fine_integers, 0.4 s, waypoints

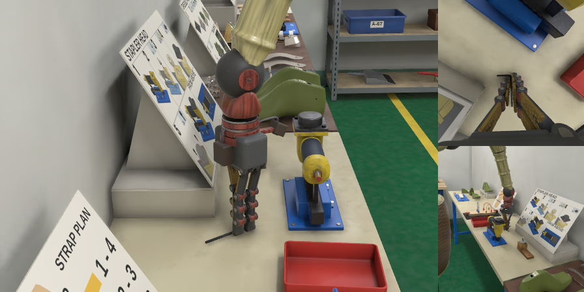R 627 251 818, 1 1 -100, -62 79 0, 4. Base. Camera 583 1171 1355, 8 -92 -39, -100 -7 -3
62689,25100,81824,-10179,29582,26,377,0,0,0

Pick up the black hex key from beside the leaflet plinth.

58447,20828,96119,-15484,27183,-81,0,1,12,0
